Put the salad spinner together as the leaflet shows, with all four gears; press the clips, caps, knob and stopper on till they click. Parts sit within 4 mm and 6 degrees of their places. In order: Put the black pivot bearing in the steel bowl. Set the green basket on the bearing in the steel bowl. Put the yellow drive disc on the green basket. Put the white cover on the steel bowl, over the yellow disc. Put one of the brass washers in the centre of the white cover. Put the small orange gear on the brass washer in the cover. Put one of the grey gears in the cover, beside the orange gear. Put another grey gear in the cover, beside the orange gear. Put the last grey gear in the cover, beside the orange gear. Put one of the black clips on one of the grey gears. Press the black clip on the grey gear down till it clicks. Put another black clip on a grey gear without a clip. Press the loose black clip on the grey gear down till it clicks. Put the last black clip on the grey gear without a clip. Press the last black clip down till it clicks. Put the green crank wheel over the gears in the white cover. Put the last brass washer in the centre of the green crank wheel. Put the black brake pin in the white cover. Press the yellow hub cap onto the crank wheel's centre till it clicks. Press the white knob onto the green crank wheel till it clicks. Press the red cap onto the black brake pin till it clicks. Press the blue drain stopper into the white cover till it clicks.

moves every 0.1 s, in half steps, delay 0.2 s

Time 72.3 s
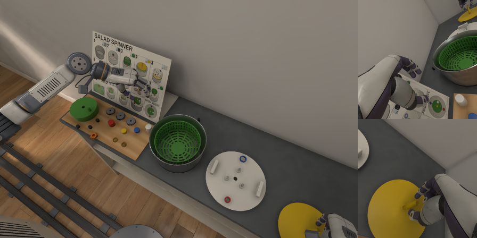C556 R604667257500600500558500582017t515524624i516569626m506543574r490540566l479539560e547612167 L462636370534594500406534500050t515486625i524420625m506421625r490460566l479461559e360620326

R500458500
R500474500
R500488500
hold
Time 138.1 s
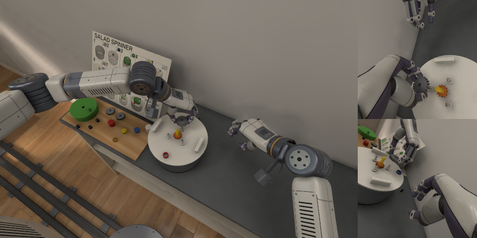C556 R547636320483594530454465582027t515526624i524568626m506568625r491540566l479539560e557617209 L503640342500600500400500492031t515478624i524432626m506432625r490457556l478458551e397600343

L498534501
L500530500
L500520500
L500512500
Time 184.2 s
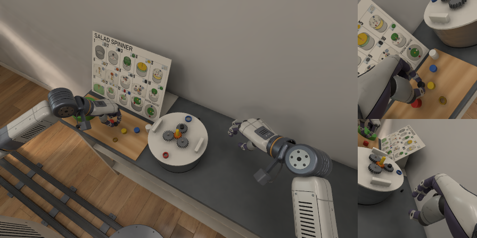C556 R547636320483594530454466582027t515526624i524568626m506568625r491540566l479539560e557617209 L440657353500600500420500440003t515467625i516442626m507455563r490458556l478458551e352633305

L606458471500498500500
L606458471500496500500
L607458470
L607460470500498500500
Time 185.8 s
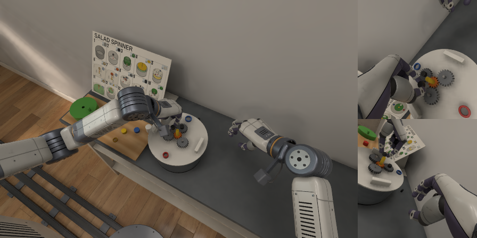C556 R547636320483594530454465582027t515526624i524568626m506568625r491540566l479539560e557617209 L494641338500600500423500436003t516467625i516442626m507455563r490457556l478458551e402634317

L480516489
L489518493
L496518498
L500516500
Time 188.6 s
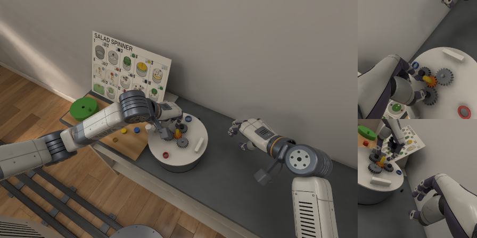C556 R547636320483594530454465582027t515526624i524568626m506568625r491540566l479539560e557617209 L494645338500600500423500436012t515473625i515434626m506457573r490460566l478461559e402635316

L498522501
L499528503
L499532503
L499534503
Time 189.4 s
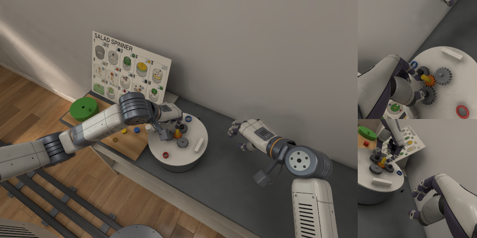C556 R547636320483594530453465581027t515526624i524568626m506568625r491540566l479539560e557617209 L494646338500600500423500436011t514471624i515434626m506457574r490460566l478461559e402635315

L481490488
L476494479
L480504482
L491516492
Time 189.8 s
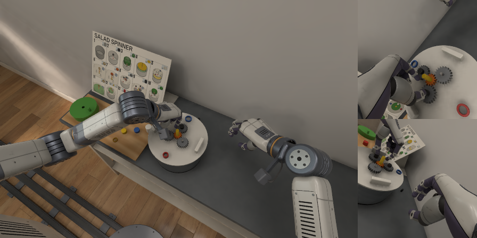C556 R547637321483594530454465582027t515526624i524568626m506568625r491540566l479539560e557617209 L492645337500600499423499436012t515472625i515434626m506457574r490460566l478461559e400636315

L497522499
L501518502
hold
hold
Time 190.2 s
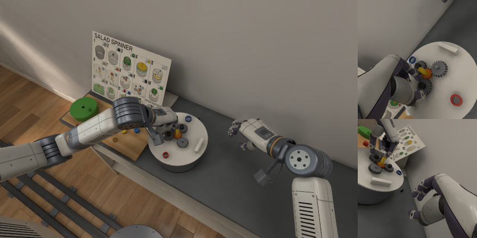C556 R547636321483594530454465582027t515526624i524568626m506568625r491540566l479539560e557617209 L490648335500600500423500436012t515472625i515434626m506457574r490460566l478461559e397638313

hold
hold
Lt500494500i500505500
hold
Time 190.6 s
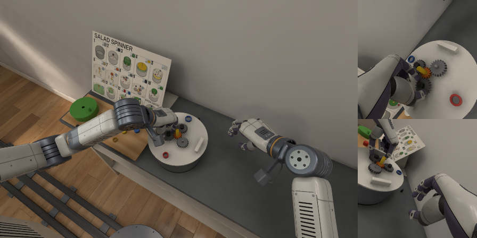C556 R547636320483594530454465582027t515526624i524568626m506568625r491540566l479539560e557617209 L490648335500600500423500436012t515472625i515434626m506457574r490460566l478461559e397638313

Lt500494500i500506500
Lt500499500i500506500
Li501506500
Lt501494498i501505498r500500499
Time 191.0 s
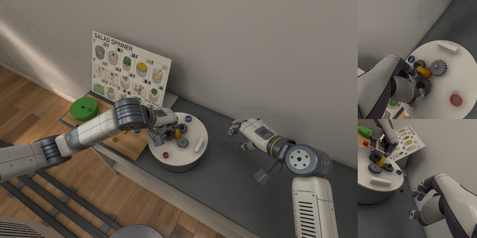C556 R547636320483594530454465582027t515526624i524568626m506568625r491540566l479539560e557617209 L490648335500600500423500436005t515468625i515439626m506457574r490460566l478461559e397638313

Lt501488496i501509496m500500498r500500497l501500498
Lt502483495i502512495m500500497
Lm500500497r500500497l501499497
Lt502486496m500500497r500500497
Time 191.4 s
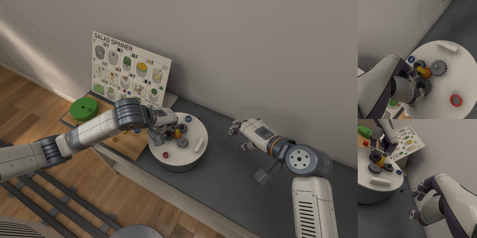C556 R547636320483594530454465582027t515526624i524568626m506568625r491540566l479539560e557617209 L490649335500600500423500436004t515467624i516441625m506456573r490460564l479461558e397638313

Lm500500497r500500497l501499498
L500498500m500500497r500500497l500500498
L500494500
Lm500500497r500499497l500500498
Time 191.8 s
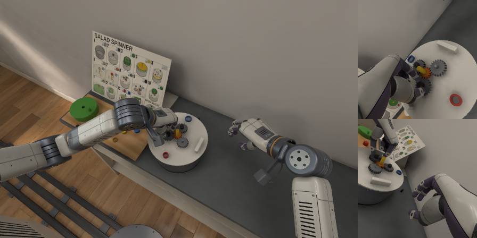C556 R547636320483594530454465582027t515526624i524568626m506568625r491540566l479539560e557617209 L490649335500600500423500436003t515467624i516441625m507456569r490460561l479460555e397638313

L502492499
hold
Lm500500497r500499498l500499498
hold
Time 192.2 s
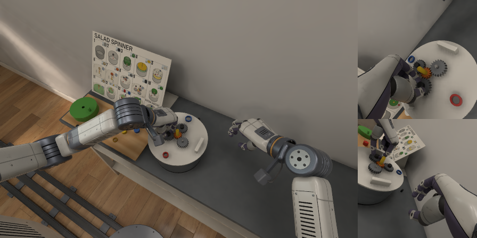C556 R547636321483594530454465582027t515526624i524568626m506568625r491540566l479539560e557617209 L490648335500600500423500436003t515467624i516441625m507456566r490459558l479460553e398637313

hold
L500502500t501493498i501506498m500499500
L500506500t500499500i500501500m500500502r500500501l500501501
L500506500t500502500i500498500
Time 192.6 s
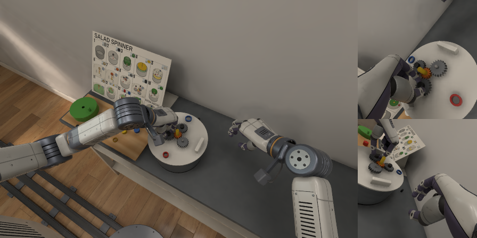C556 R547636321483594530454465582027t515526624i524568626m506568625r491540566l479539560e557617209 L490648335500600500423500436003t515467624i516441625m507456563r490458556l478459551e397637313

Lt500504500i499496500
Lt500505500i499494500m500500502r500500502l501500502
Lm500501505l501502503
Lt501502500i500498500r500501506l501501504
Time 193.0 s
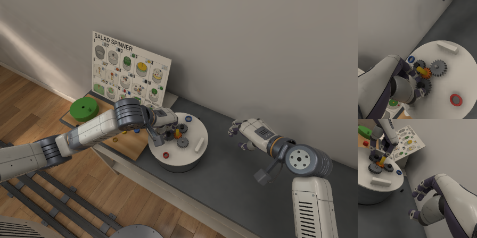C556 R547636320483594530454465582027t515526624i524568626m506568625r491540566l479539560e557617209 L490648335500600500423500436008t514470625i515438626m507456565r490458557l478460552e397638313

Lm499500505
L500492500t500507500i500493500m499499504r500501505l500500502
L500476500m500500502l500500502
L489462504m500500502
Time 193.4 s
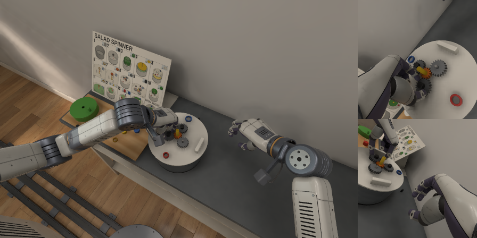C556 R547636320483594530454465582027t515526624i524568626m506568625r491540566l479539560e557617209 L490648335500600500423500436013t515473625i515434626m506457571r490459563l479461556e397637313

L467456510500506500500r500500501l500500502
L437470518500512500500
L408496525500516500500
L393516530500518500500l500500501
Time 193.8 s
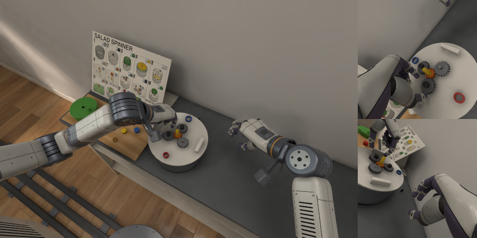C556 R547637320483594530454465582027t515526624i524568626m506568625r491540566l479539560e557617209 L486641336500600500421500438023t515479625i515427626m506457574r490460566l479461558e394636316

L387524533500520500500e365482498
L389524532500522500500e366472492
L387522533500522500500
L389522532500520500500
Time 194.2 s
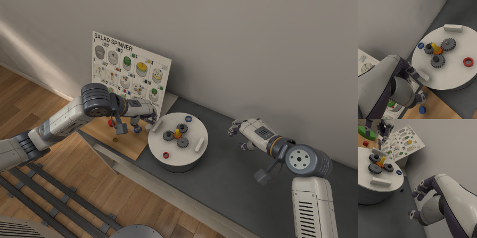C556 R547636320483594530454465582027t515526624i524568626m506568625r491540566l479539560e557617209 L465644342500600500414500449023t515480625i515427626m506457574r490460566l478461559e368632316

L389522532500520500500
L386524531498520501500
L386524531498520501500
L387524533500520500500e407434468
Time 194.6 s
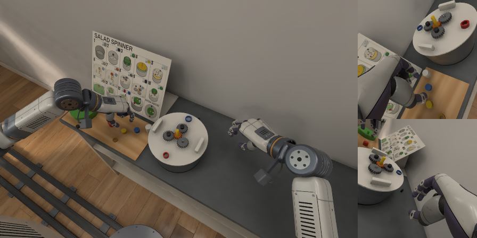C556 R547636320483594530454465582027t515526624i524568626m506568625r491540566l479539560e557617209 L442648349500600501407500462023t515480625i515427626m506457574r490460566l478461560e344622311

L391526531499520498500e424438468
L389530532500520500500
L391532531500522500500
L391536531500522500500
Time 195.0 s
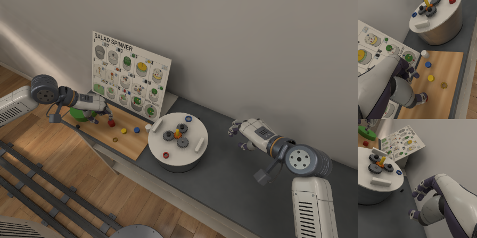C556 R547636320483594530454465582027t515526624i524568626m506568625r491540566l479539560e557617209 L420654355500600500403500476023t515480625i515427626m506457574r490460566l478461560e327609305

L391540531500522500500
L395542531500520500500
L397544530501520502500
L416548523499518503500
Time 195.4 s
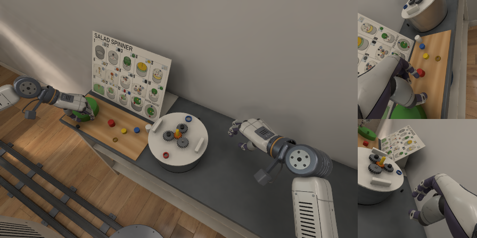C556 R547636320483594530454465582027t515526624i524568626m506568625r491540566l479539560e557617209 L395662362501600500400501492023t515480625i515427626m506457574r490460566l478461560e321603300

L452550514
L484540505
L497522499
hold
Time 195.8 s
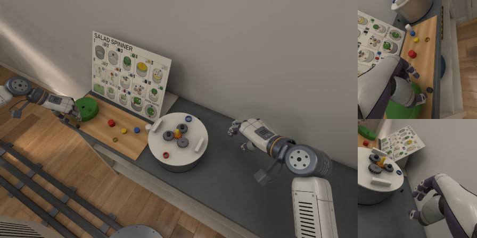C556 R547636320483594530454465582027t515526624i524568626m506568625r491540566l479539560e557617209 L384670365500600500400500500023t515480625i515427626m506457574r490460566l478461560e322606299

hold
hold
L501520502t501493500i500507500
L501538502
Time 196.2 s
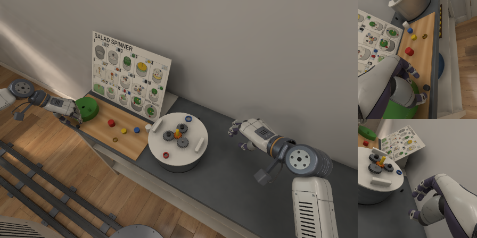C556 R547636320483594530454465582027t515526624i524568626m506568625r491540566l479539560e557617209 L383672365500600500400500500023t515480625i515427626m506457574r490460566l478461560e322607299

L500542500t500494500i500507500
L500532500t500494500i500507500
L502518499t500495500i501507500
L500506500502500499500t500495500i501507500
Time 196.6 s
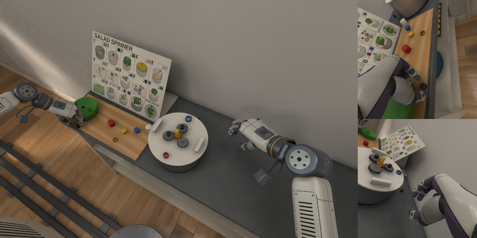C556 R547636321483594530454465582027t515526624i524568626m506568625r491540566l479539560e557617209 L383678365500600500400500500013t515473625i515434626m506457574r490460566l478461560e324611299

Lt500494499i501507499
Lt500494499i501508499
Lt500496499i500506498
Lt500491497i501511496m500500498r500500498l501499498
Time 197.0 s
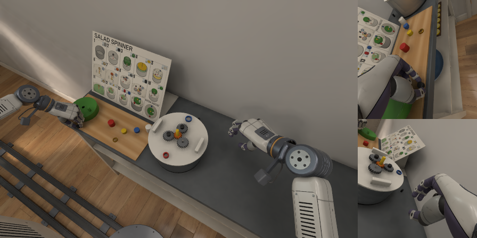C556 R547636320483594530454465582027t515526624i524568626m506568625r491540566l479539560e557617209 L384680365500600500400500500005t515468625i516440626m506457574r490460566l478461560e325611299

Lt501486495i502515494m500500497r500500497
Li502513495m500500497l501499497
Lm500500497r500500497
L500494500m500500497r500500497l500500498
